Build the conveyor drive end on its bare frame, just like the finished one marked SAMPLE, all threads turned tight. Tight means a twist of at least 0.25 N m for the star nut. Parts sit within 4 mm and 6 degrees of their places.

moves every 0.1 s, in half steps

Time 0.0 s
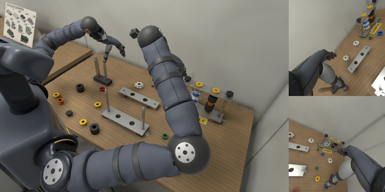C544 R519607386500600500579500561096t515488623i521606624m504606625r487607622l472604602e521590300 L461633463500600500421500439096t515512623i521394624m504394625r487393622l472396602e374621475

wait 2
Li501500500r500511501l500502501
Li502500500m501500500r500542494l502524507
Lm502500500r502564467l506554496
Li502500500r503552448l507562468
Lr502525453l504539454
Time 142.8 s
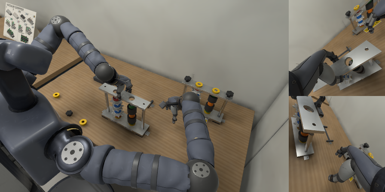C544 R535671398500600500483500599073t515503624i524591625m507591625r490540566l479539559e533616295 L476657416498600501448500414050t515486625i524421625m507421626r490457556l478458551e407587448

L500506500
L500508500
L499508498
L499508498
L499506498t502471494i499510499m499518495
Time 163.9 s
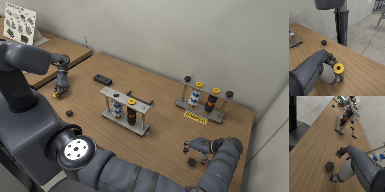C544 R560694353500600500431500572070t515505624i523589625m506589626r490540566l479539559e529626282 L364705466456587476452500588026t515482624i515426625m506456574r490460566l479461560e323629456

L500506500t500492500i500505500
Lt500502500i500501500
Lt500500499i500506499m500500499r500500499
Lt500495499i501510498m500500497r500500497l500500497
Lt501491498i501510498
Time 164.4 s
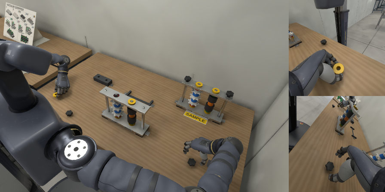C544 R560694353500600500431500572070t515505624i523589625m506589626r490540566l479539559e529626282 L364706466457587477452500588021t515480624i515431625m506457573r490460565l479461559e323629457

Lt501490498i501509498m500500497r500500497l501500497
Lt501489498m500500497r500500497l501499498
Li501509498m500500497l501499498
Lm500500497r500500497l500500498
Lm500500497r500500497l500500498
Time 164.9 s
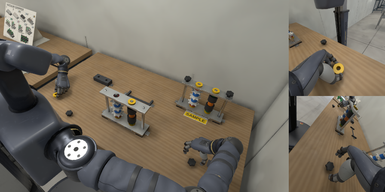C544 R560694353500600500431500572070t515505624i523589625m506589626r490540566l479539559e529626282 L364706466457587477452500588020t515479624i515431625m506456568r490460560l479460555e323629457

L500496500500498500500
L501474497m500500497r500499497l500499498
L502446495500496500500
L501420490500490500500
L502406483500484500500m500499498r500499499l500499498
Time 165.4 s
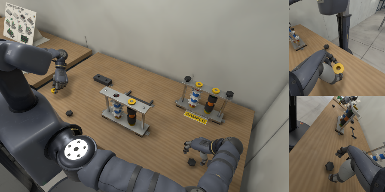C544 R560694353500600500431500572070t515505624i523589625m506589626r490540566l479539559e529626282 L364693464458587474447499585020t515479624i515431625m506456564r490459557l478459552e318627454

L509400479500484500500
L519402476498484501500
L531406474498484501500r499499499
L542412469498484501500e498486497
L554420465498486501500e509484504
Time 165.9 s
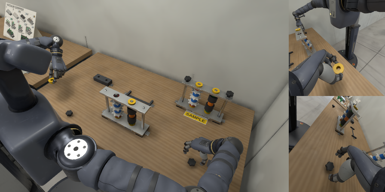C544 R560694353500600500431500572070t515505624i523589625m506589626r490540566l479539559e529626282 L372667457462587468435499576020t515479624i515431625m506455563r490458556l478458551e312624449

L564430462497488499500e518484513
L574444461497490499500e528484521
L582454461500490500500
L588464460500492500500
L589474459500494500500
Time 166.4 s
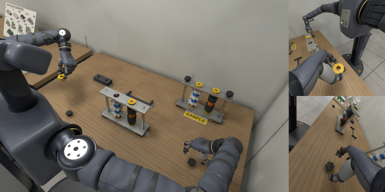C544 R560694353500600500431500572070t515505624i523589625m506589626r490540566l479539559e529626282 L394654446465587465429500570020t515479624i515431625m506455563r490458556l478458551e321619455

L592482460499496498500
L595488461499496498500e569472533
L595490461499496498500
L596490463500494500500
L595490461
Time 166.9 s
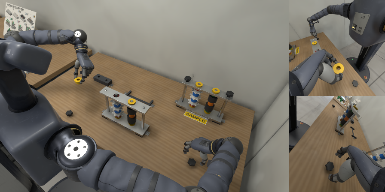C544 R560694353500600500431500572070t515505624i523589625m506589626r490540566l479539559e529626282 L420650435466587464426499568020t515479624i515431625m506455563r490458556l478458551e340613464

L595490461499496498500
L596490463499496498500e586478514
L596490463499496498500e592476508
L597492464502494499500e587482504
L598498466502490499500e587488500
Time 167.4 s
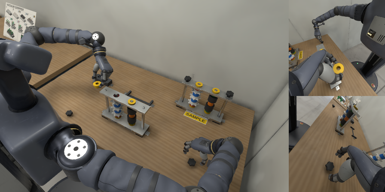C544 R560694353500600500431500572070t515505624i523589625m506589626r490540566l479539559e529626282 L446648425467587462424499565020t515479624i515431625m506455563r490458556l478458551e364608468

L596508476499486498500e578492496
L592520488499480498500
L574524498499478498500
L554522502500482500500
L528514505502490499500
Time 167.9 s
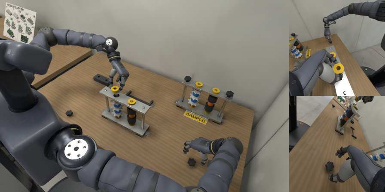C544 R560695353500600500431500572070t515505624i523589625m506589626r490540566l479539559e529626282 L466652422473586457415500552020t515479624i515431625m506455563r490458556l478458551e381608466

hold
hold
hold
L498512501500498500500
L498524501
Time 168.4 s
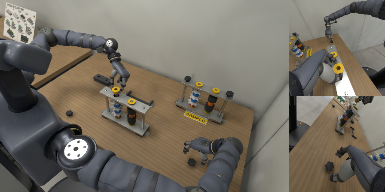C544 R560694353500600500431500572070t515505624i523589625m506589626r490540566l479539559e529626282 L466654422474587457414500551020t515479624i515431625m506455563r490458556l478458551e381609466

L498524501498500501500
L498518501
L498516501
L500516500
L500516500e500500500
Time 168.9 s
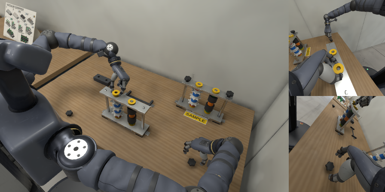C544 R560694353500600500431500572070t515505624i523589625m506589626r490540566l479539559e529626282 L466659423474586457414500551020t515479624i515431625m506455563r490458556l478458551e381612467

L500516500
hold
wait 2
Rt500499500i500501500m500499500
Rt500496500i498505501m499487497 Lt499491498r500499500
Rt500490500i495511500m499465480
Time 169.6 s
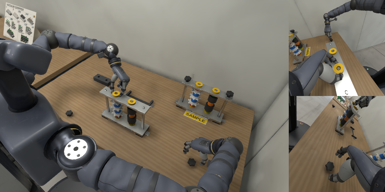C544 R560694353500600500431500572070t515504624i523591625m506586625r490540566l479539559e529626282 L466661423474586457414500551020t516478624i515431625m506455563r490457556l478458551e381612467

Rt500486499i493512499m499459462
Rt500487499i494511498m500469458
Ri498506499m500489471
Ri498502499m501496488
Ri499500500m501499494
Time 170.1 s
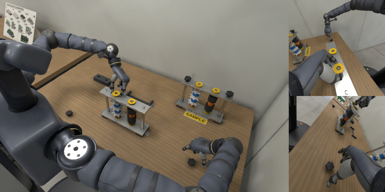C544 R560694353500600500431500572072t515488623i516605624m505544579r490540566l479539559e529626282 L466661423474586457414500551020t515479624i515431625m506455563r490457556l478458551e381612467

Rm501499496
hold
hold
R500520500t500512502i500492502
R500540500t500516502i500489502
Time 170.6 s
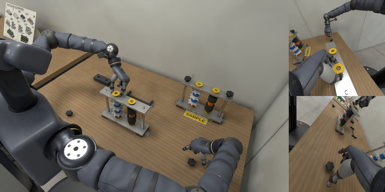C544 R560696353500600500431500572069t515489623i515604624m506543575r490540566l479539559e529626283 L466661423474586457414500551020t515478624i515431625m506455563r490457556l478458551e381612467

R500548500i500489501 L500504500
R502544499i500488500
R502530499t500505500i500489500
R500516500t500501499i500489500
R498506501t500500498i500489500
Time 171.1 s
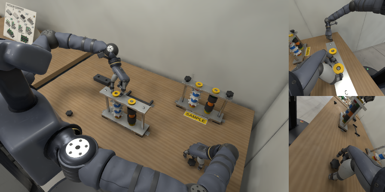C544 R560706353500600500431500572043t515506625i515585626m506543575r490540566l479539559e530629285 L466661423474586457414500551020t515479624i515431625m506455563r490457556l478458551e381612467

Rt500506499i500489500
R500500500t500508499i500488500
Rt500509500i500489500
Rt500511500i500494500
Rt500511500i500496500
